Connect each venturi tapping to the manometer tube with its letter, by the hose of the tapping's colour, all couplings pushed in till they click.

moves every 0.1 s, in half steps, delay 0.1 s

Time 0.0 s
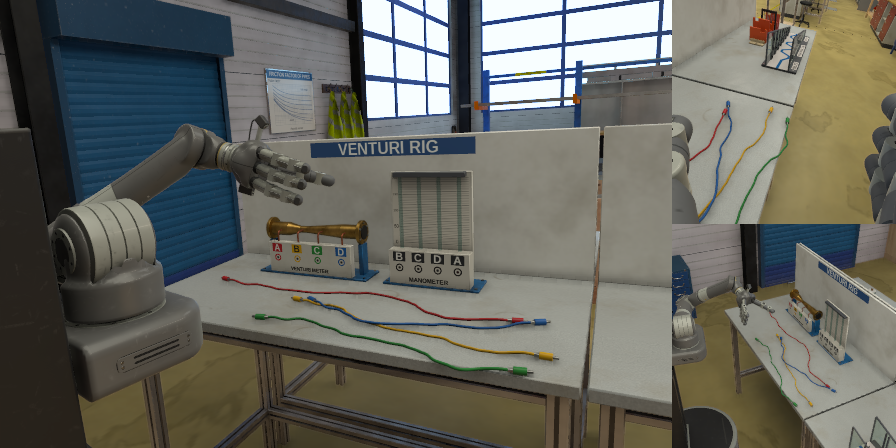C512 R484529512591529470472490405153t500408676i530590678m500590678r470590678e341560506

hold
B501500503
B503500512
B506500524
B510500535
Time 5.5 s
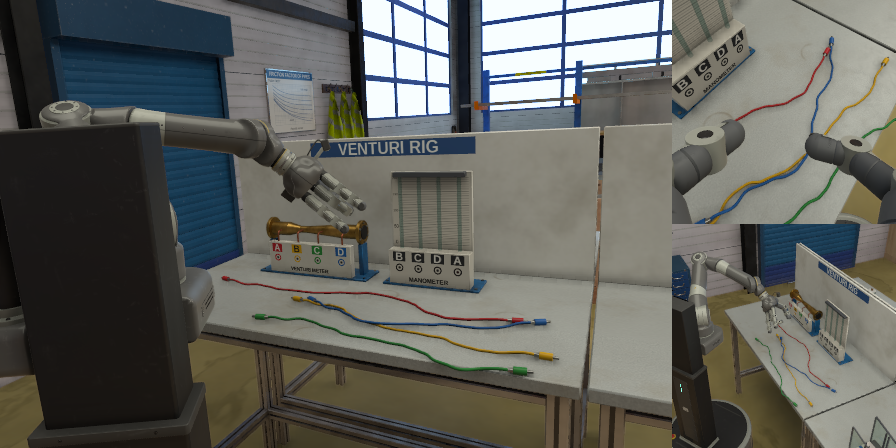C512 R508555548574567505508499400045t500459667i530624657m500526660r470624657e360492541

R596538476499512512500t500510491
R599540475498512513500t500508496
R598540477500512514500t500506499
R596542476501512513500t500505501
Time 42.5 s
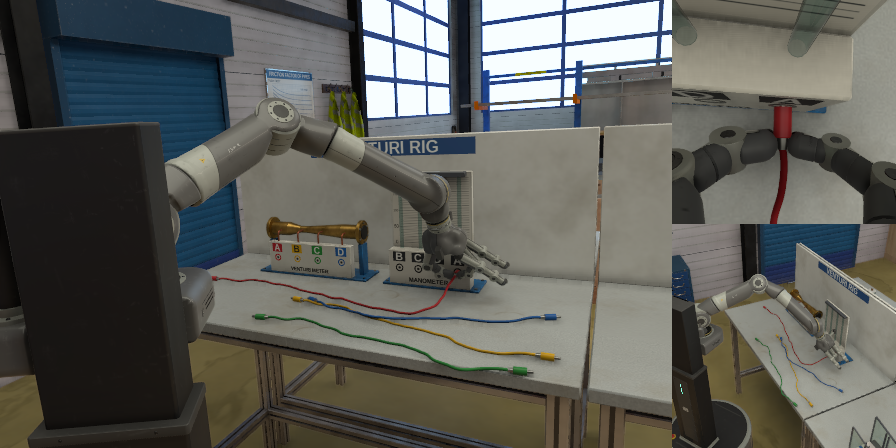C512 R572607579530588537588489453007t500483658i530623659m500512661r470625657e464501540

R503498507t500512493i500491507m500480487r500490508
R503496509t500513492i500491507m500478485r500493505
R505498511t500516490i500493505m500474482r500496503
R505498513t500517489i500497502m500473481r500498501
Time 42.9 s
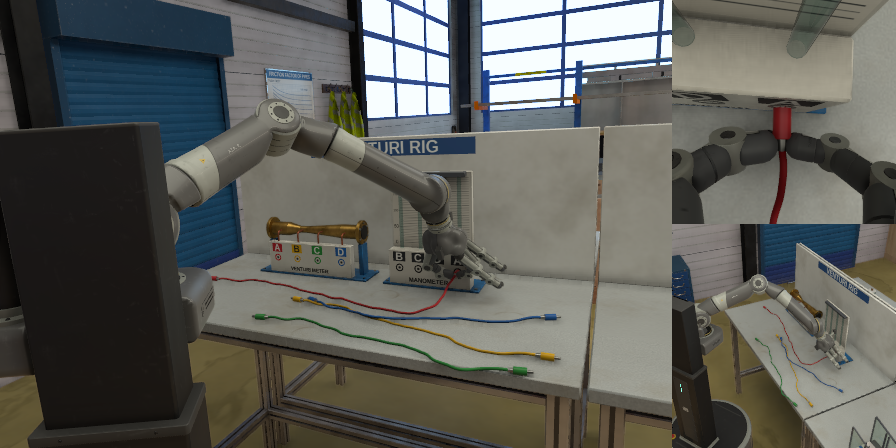C512 R572607579530588537588489453005t500483657i530611668m500511659r470609669e464502541

R506496516t500517490
R508496517i500501499r500501499
R509496518
R508496520
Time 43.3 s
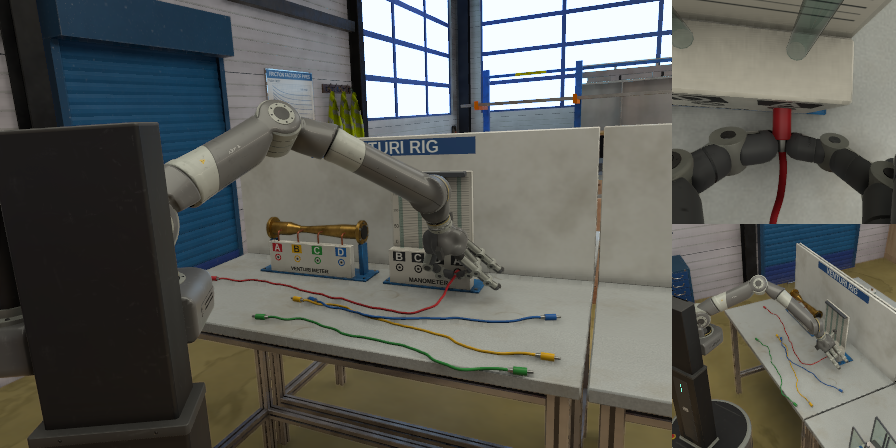C512 R573607579530588536588489453005t500483657i530605672m500511659r470604673e465503541

hold
hold
R505496511
R501496503
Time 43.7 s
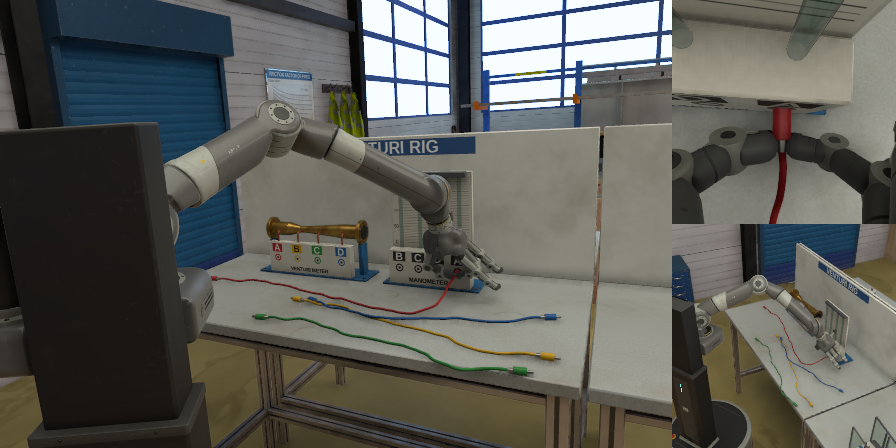C512 R573607579530588537588489453005t500483657i530603673m500511660r470604673e464502541

R498496499
R497496498m500473481r500506496
Rt500511493m500481487r500510493
R501498503t500500498i500512491m500498496r500517487
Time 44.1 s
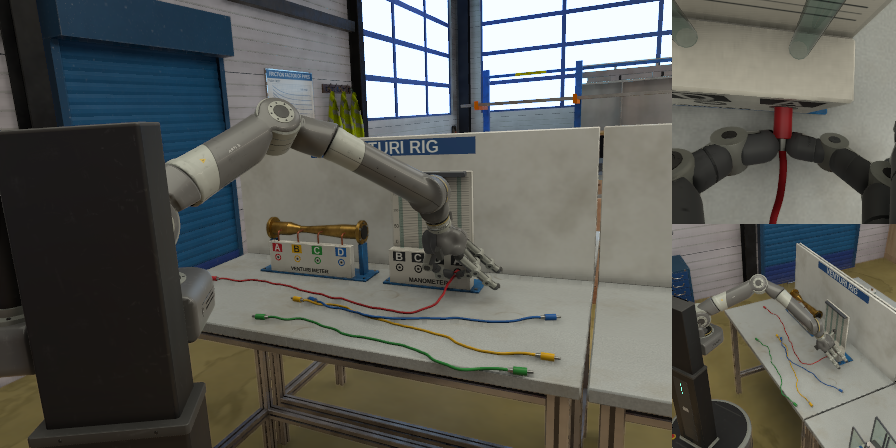C512 R572607579530588537588489453004t500484658i530603673m500511660r470605672e464501540

Rt500492501i500520485m500511500r500514489
Rt500490501m500513500
R501498503t500490501m500514501r500507495
Rt500494500i500508493m500507500
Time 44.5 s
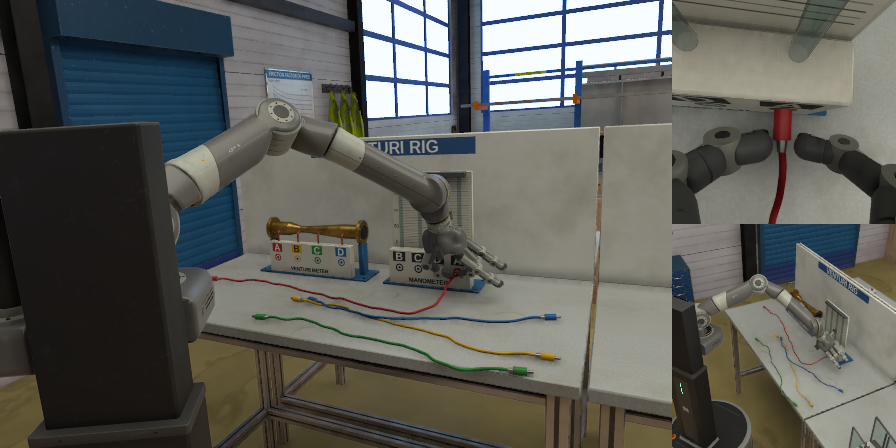C512 R572607580530588537588489453023t500476658i530619662m500522660r470614666e464502540

Rt500498500m500502500r500506495
R499498497i500505496m500499500r500505496
R496488495r500505496
R492478490500502500500r500505496
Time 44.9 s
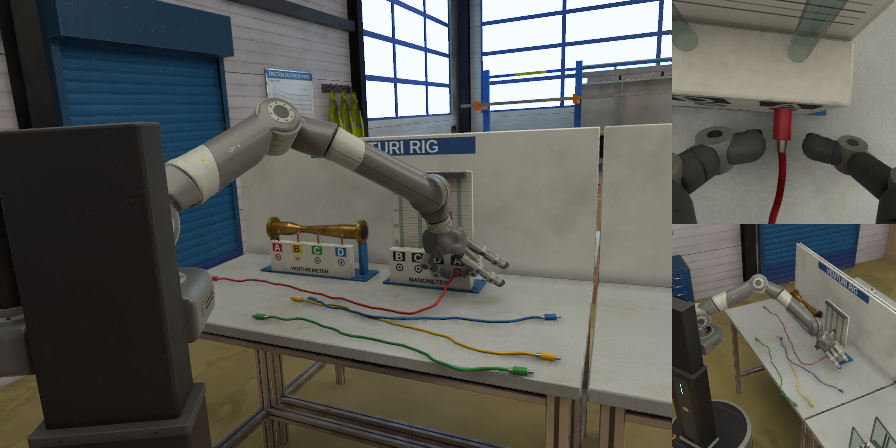C512 R572606579530588537588489453027t500474658i530623658m500524660r470619662e464501540

R493466481502506501500r500505496
R499460473502512501500r500504496e481476499
R507464464500522500500
R514472461500530500500r500504497
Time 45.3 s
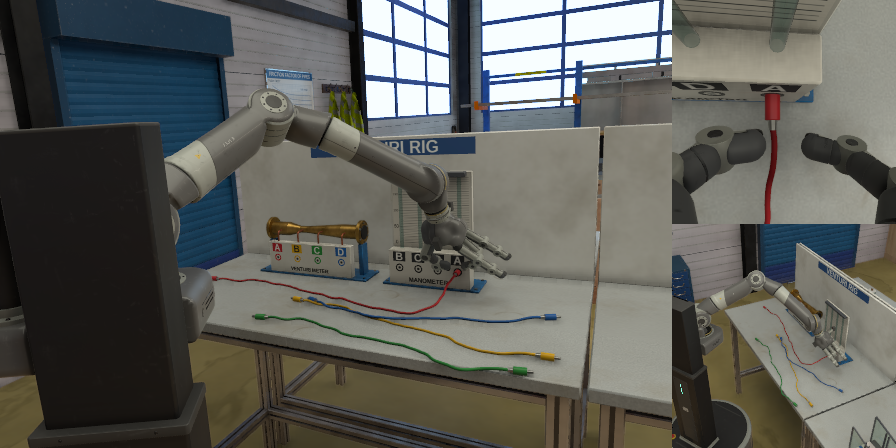C512 R572598573534588534583490444027t500474658i530625657m500524660r470621660e460495540

R524478454502534501500r500503497
R531486446502536501500r500504496
R539492442500536500500r500502498
R542496441500536500500r500501499
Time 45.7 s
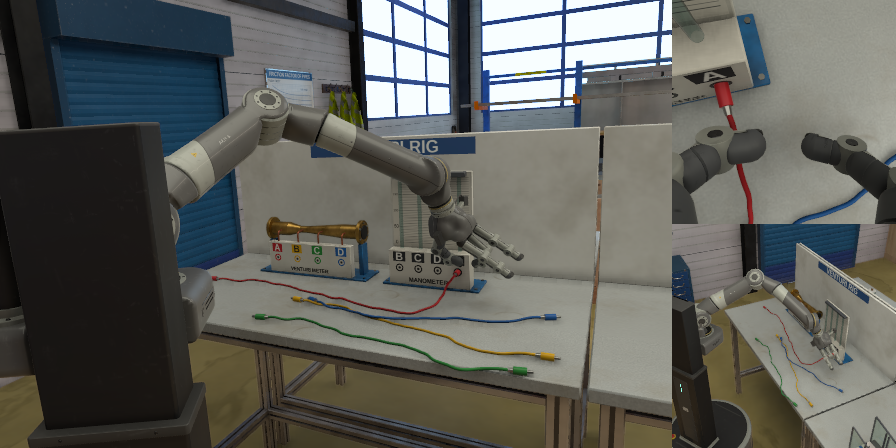C512 R579595562541587525565491424027t500474658i530625657m500524660r470624657e459496541

R544500438500534500500
R546506435500534500500
R548510436502536501500
R547512440502536501500
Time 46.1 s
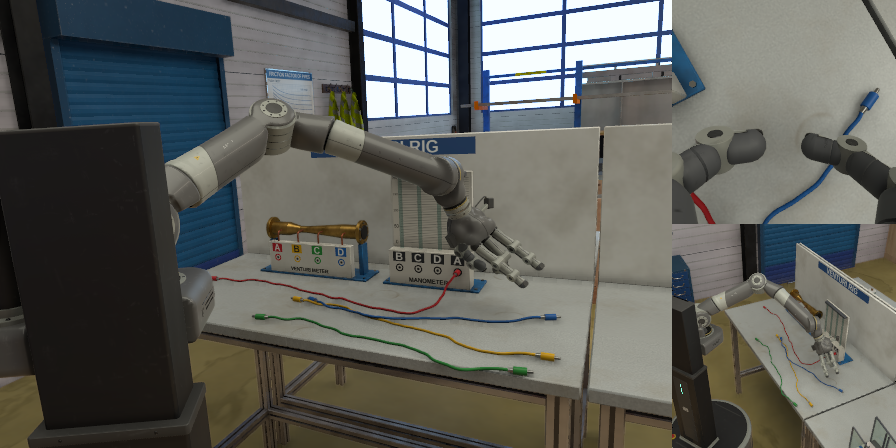C512 R589596547546588514542493409027t500474658i530625657m500524660r470625657e464503542

R548516443500536500500
R546520446500536500500
R540522452501536498500
R535524459501534498500
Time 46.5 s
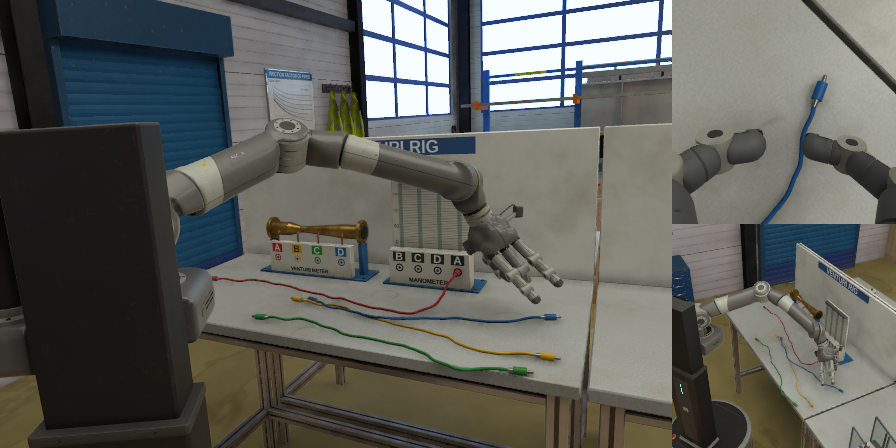C512 R599600535547588501515493401027t500474658i530625657m500524660r470625657e471515541

R528524469500530500500
R521526476500526500500e518554498
R515526481501518498500
R509526490501510498500
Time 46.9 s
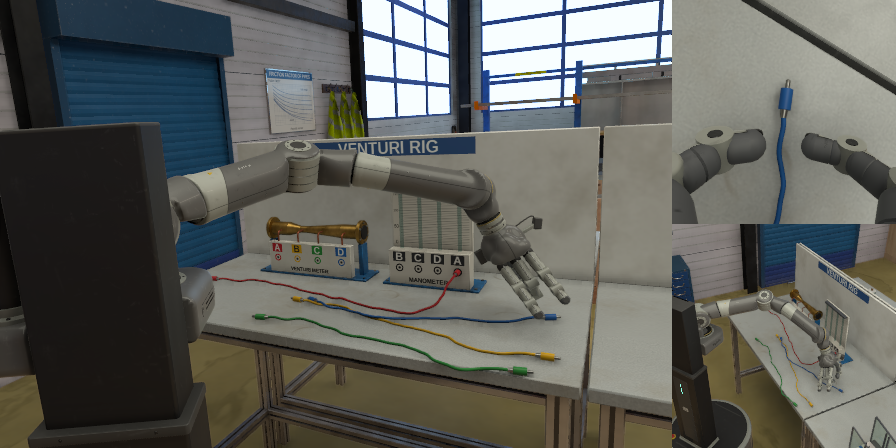C512 R604606529546588493496494400027t500474658i530625657m500524660r470625657e475526539

R505516496
R501506498
hold
hold
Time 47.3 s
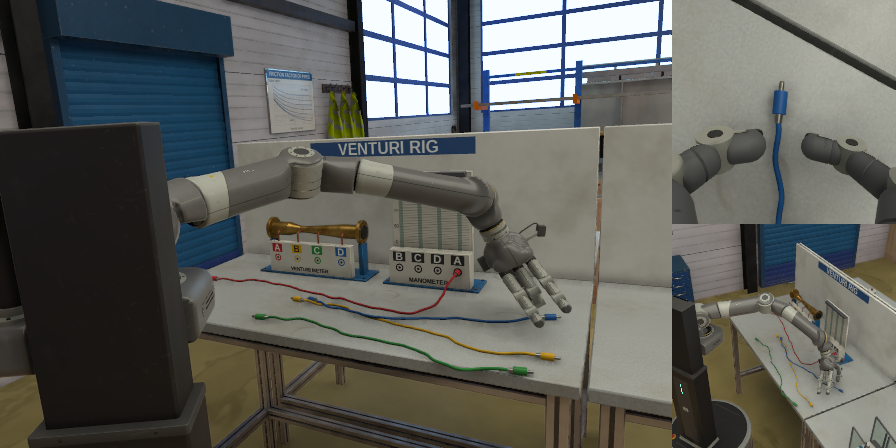C512 R605608528547588492494494400027t500474658i530625657m500524660r470625657e476527539

R510514500500504500500
R523528498500508500500t500504500m500496500
R526540498t500505500m500495500
R520540499500502500500
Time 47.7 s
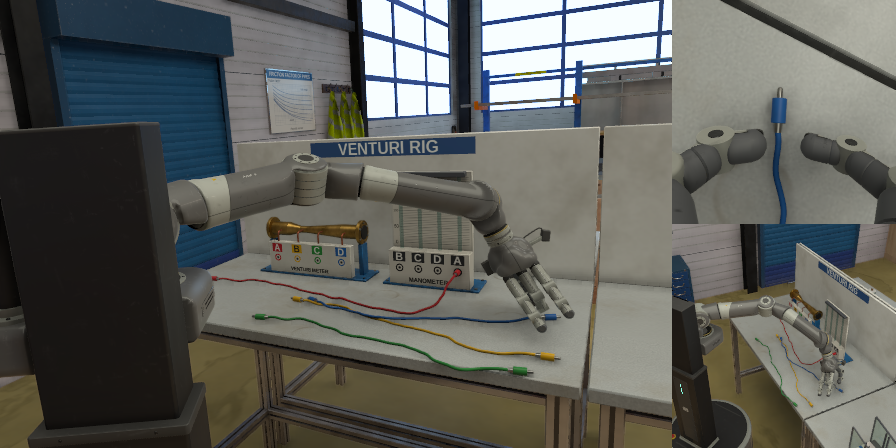C512 R609613528546588490490494401022t500476658i530625657m500521660r470625657e480533536

R511532498t500504500m500495500
R504522501t500503500m500495500
R502512501t500503500m500495500
Rt500503500m500495500
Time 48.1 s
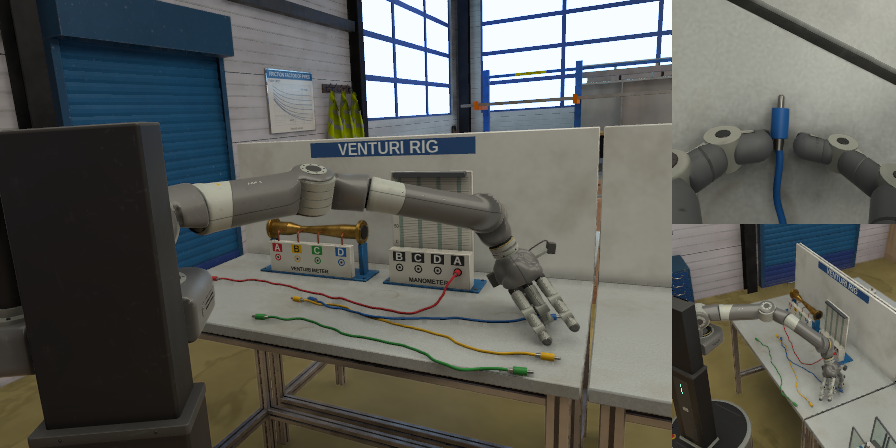C512 R610618528546588490490494401013t500480658i530625657m500516660r470625656e482537534

R500502500t500503500m500495500
Rt500504500m500495500
Rt500504500m500495500
Rt500502498i500498501m500495497r500498502
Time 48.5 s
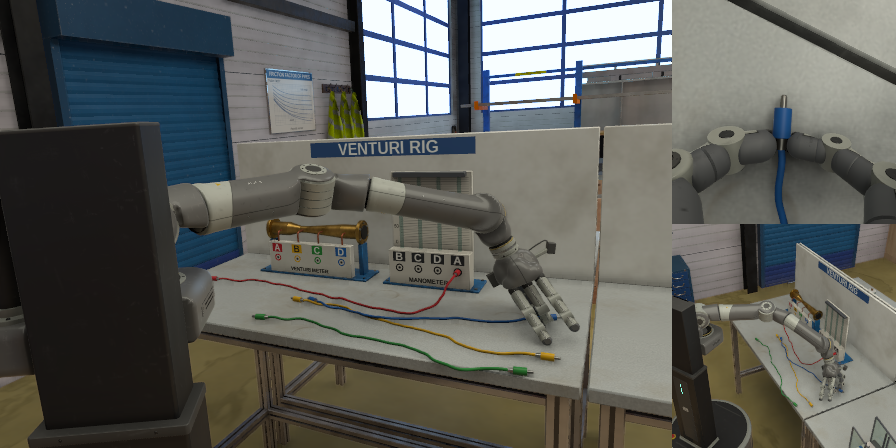C512 R610618528546588490490494401007t500482658i530625657m500513661r470625656e482537534

Rt500509494i500495504m500484489r500494505
Rt500515490i500493506m500475481r500493506
Rt500517489i500492506m500473480r500493506
R499496502t500518489i500492506m500472480r500493506
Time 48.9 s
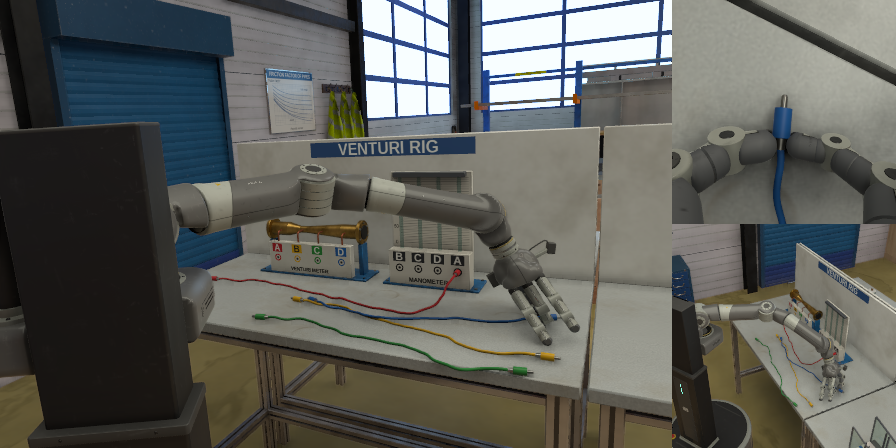C512 R610618528546588490490494401007t500482658i530619662m500512660r470623658e482537534

R499490502i500492506r500492506
R497472505t500519488i500492505r500492506
R490456508498496499500i500492505r500492506
R479448513492484494500t500516490i500492505m500477485r500492505
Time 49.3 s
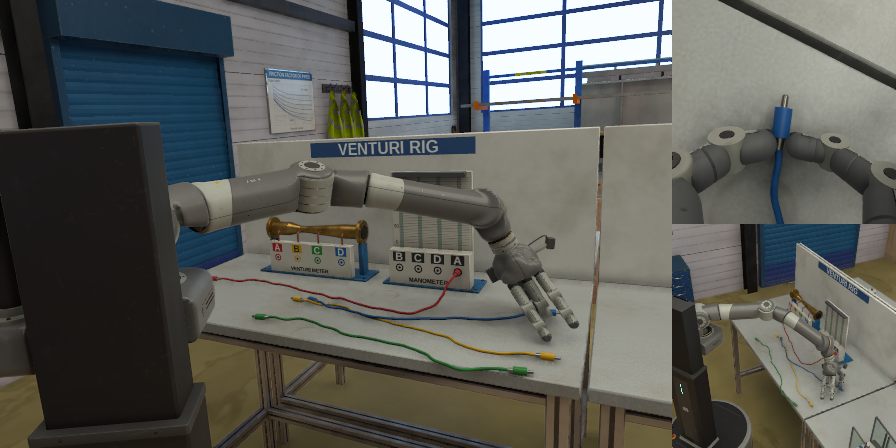C512 R610613529546588490491493401007t500482659i530609669m500512660r470615664e480533535

R467452521486474493500t500513492i500492505m500480488r500492505
R457460529484470492500t500511494i500492505m500484491r500492505
R449468536484470492500t500513493i500491504m500481489r500492505e433460549
R442474540481470492500t500515491i500492504m500479487r500492505
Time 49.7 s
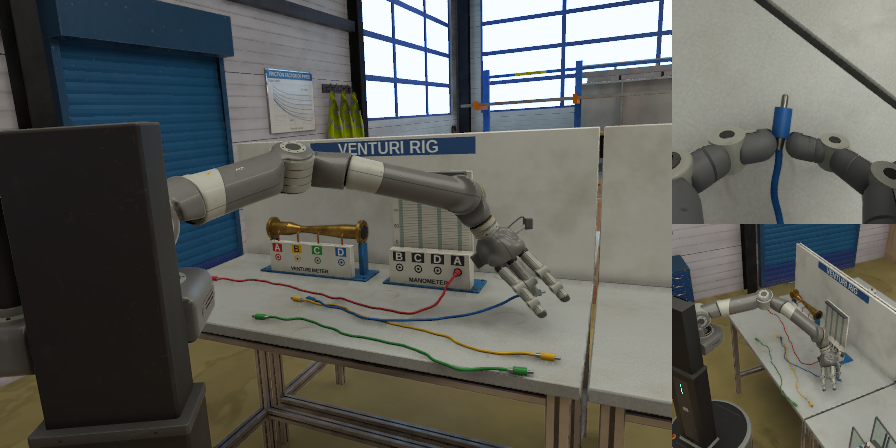C512 R601604535554584492512482402007t500482659i530600674m500512660r470606670e467522546

R435478546481468492500t500516490m500476484r500492504
R433482549481468492500t500518488m500473481r500492504
R429488551481468492500t500520487m500471479r500493503
R429494556483468493500
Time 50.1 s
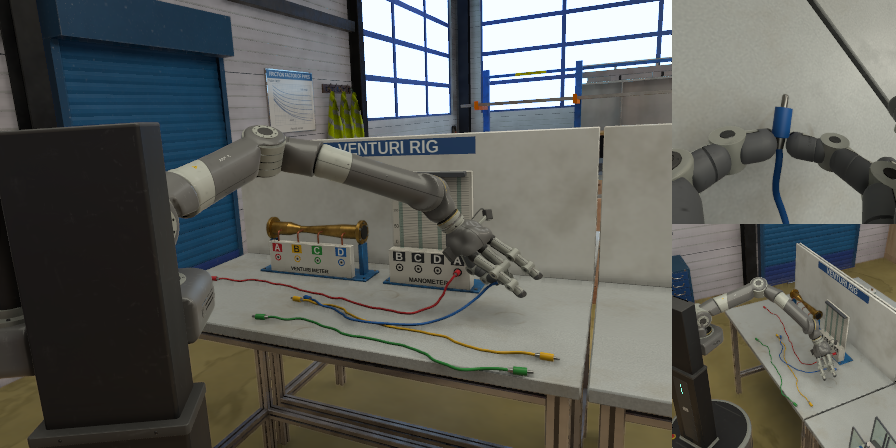C512 R586600546561579495534467412007t500482659i530594677m500512661r470597675e451512554

R428496557483468493500
R430498557484468492500
R432500558484470492500e438466509
R436506558481470492500
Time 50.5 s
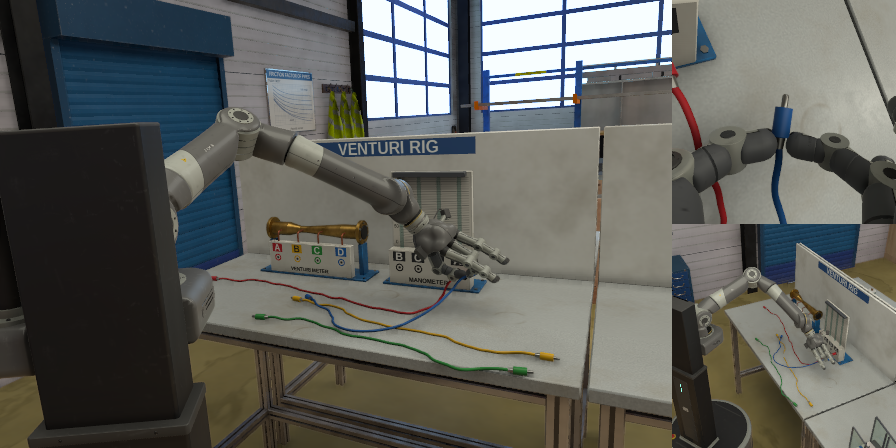C512 R571599558567574501552454428006t500482659i530594677m500512661r470595676e436502556

R442510557481468492500
R450514553483468493500
R460516545485470494500
R469518542486472495500
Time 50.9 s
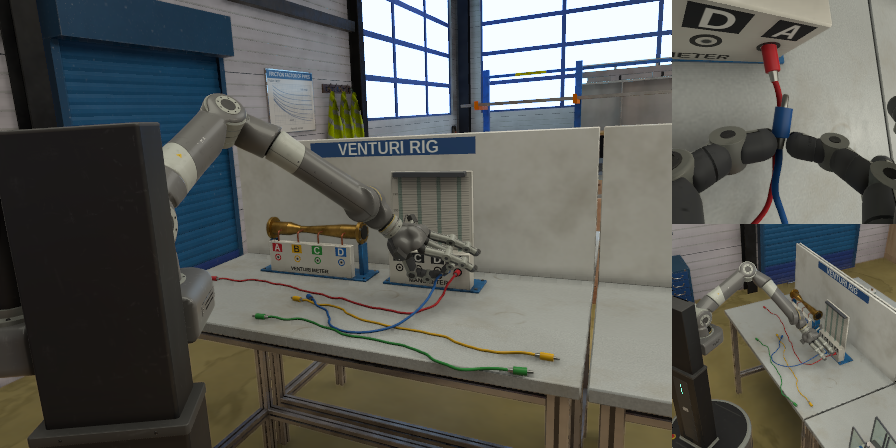C512 R559602570570571507564442449006t500482659i530594677m500512661r470595676e433493553

R479514541487474494500
R490510539492482494500
R496512538497490498500
R498510525t500519487m500472480
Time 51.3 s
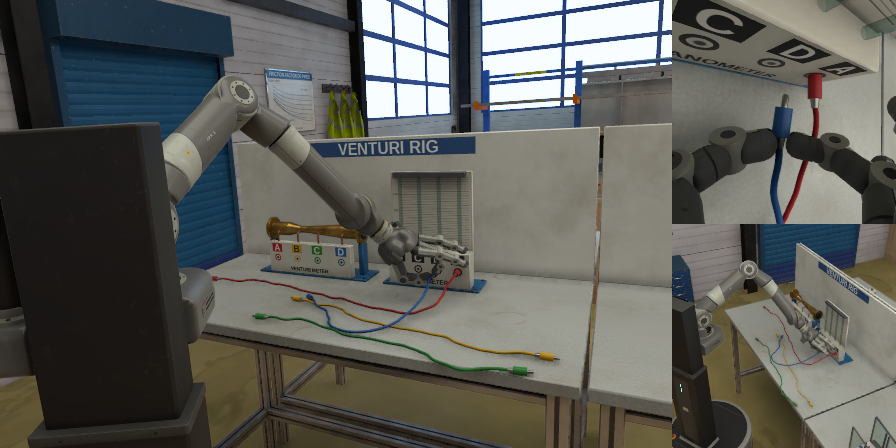C512 R557605579572569512567436463006t500482659i530594677m500512661r470595676e439489548

Rt500516490i500497501m500476485r500497502
R503498499t500513492i500495502m500481489r500494503
R500498500500498500500t500511493i500497501m500484491r500496502
R499500502i500500499r500499500
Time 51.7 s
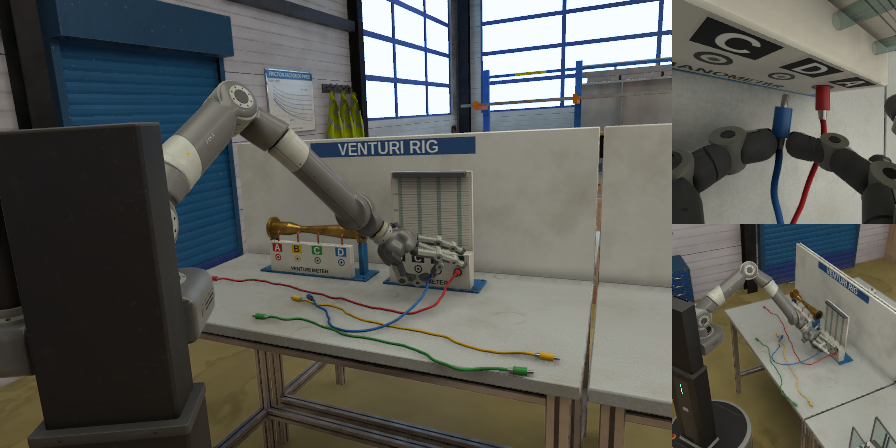C512 R557605580572569513568436464006t500482659i530591678m500512661r470590678e440489548

Ri500502499r500503499
hold
R500500500
R506506502495498504500t500511494i500502500r500501499
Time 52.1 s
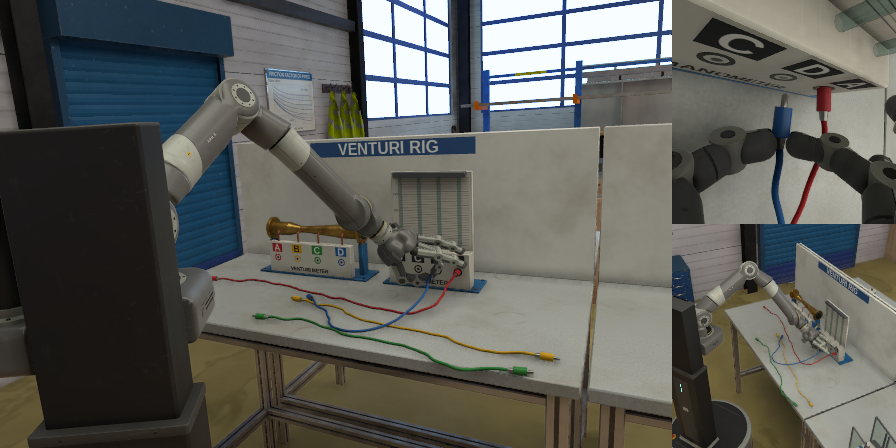C512 R557605580572569513568436464007t500482659i530593677m500512661r470593677e440489547

R510502514491492506500
R505496528493492503500t500512493m500483490r500501499
R505494513r500501500
R504498508t500511494m500484491
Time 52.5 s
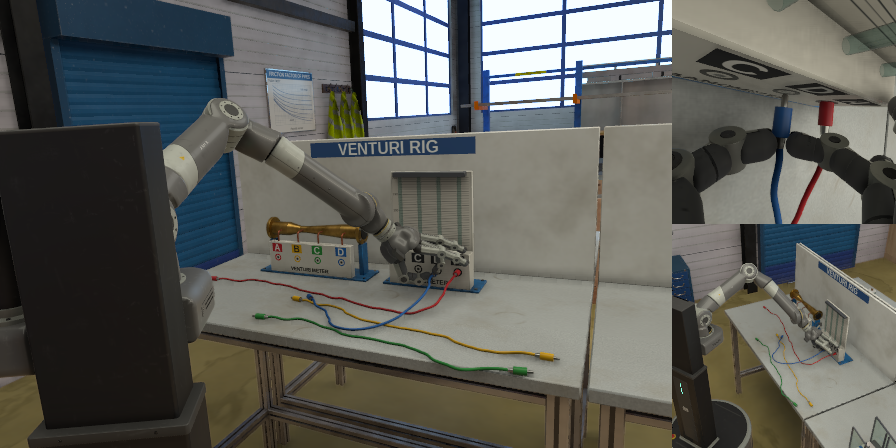C512 R558605583569571513571437469006t500482659i530595677m500512661r470594676e431500556

R506500509
Rt500512493i500500499m500483490
Rt500514492m500480488
Rt500515490m500477485
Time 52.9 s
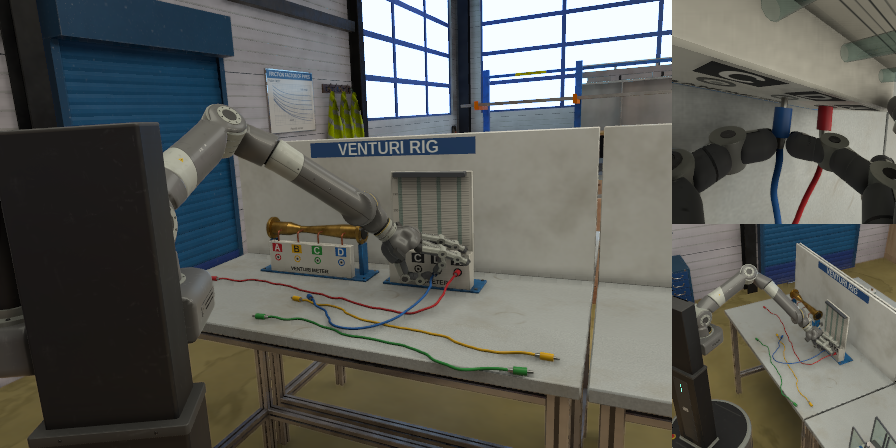C512 R559606584569571513571437469006t500482660i530594676m500512661r470594677e431502557

Rt500517489m500475483
Rt500520487m500471479
R503498507t500520486m500470478
R503498509
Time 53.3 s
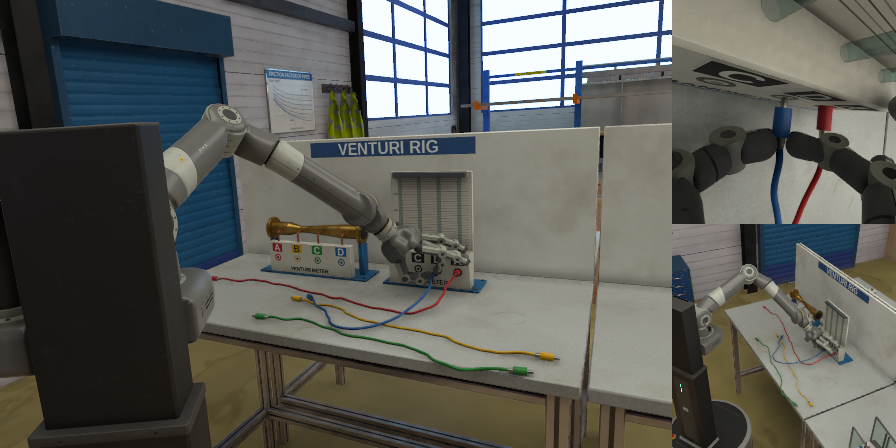C512 R559605584569571513571437469006t500482660i530595676m500512661r470594677e431502558

R505500511
R507500512
R507500512
R505498513
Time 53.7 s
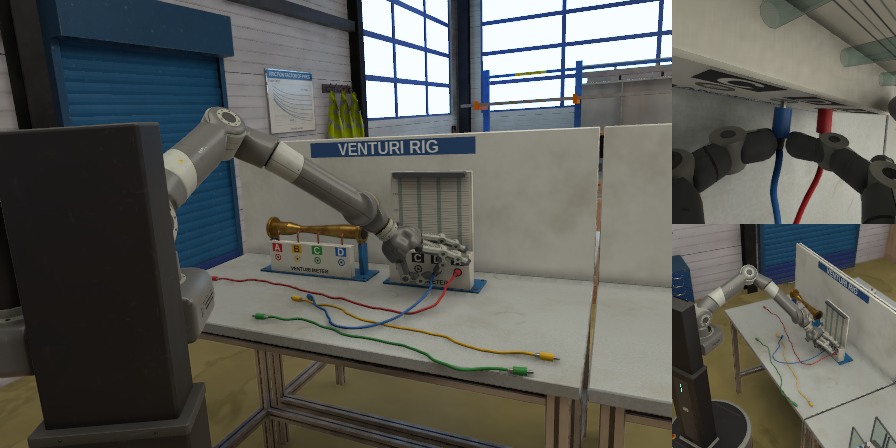C512 R560606585569571512571437469006t500482660i530595676m500511661r470594677e430504558

R506498516
R506498516
R507496519
R508498520
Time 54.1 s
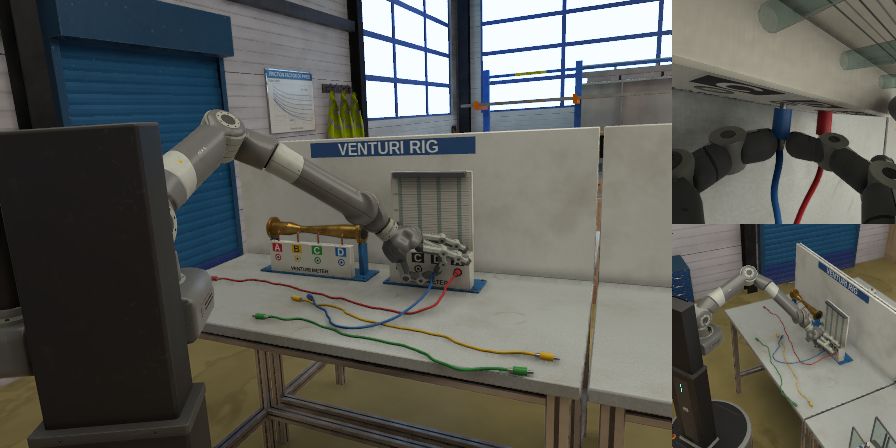C512 R560606585569571512571437470006t500482659i530595676m500511661r470594677e430505559

R509498523
R510496524
R509498518
R510498521
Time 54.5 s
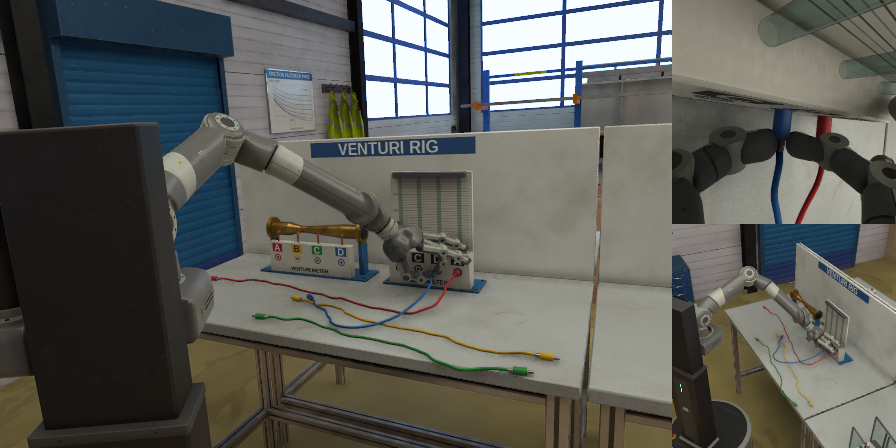C512 R560606586569571512571437469006t500482659i530595676m500512661r470594677e429507560

hold
hold
R505498511
R501498503
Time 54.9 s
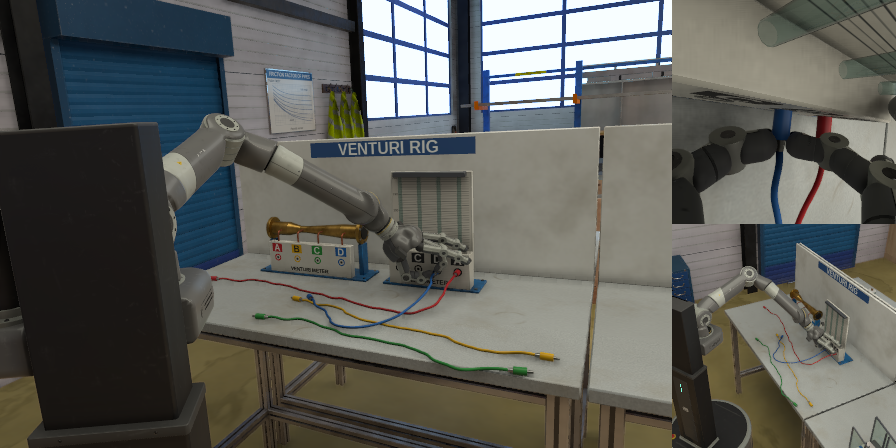C512 R560606586569571512571437469006t500482659i530595676m500512661r470594677e429506559

R498498499
R498498496t500516491m500477485
R498498499t500505497m500491495
R500498500t500499500m500501500
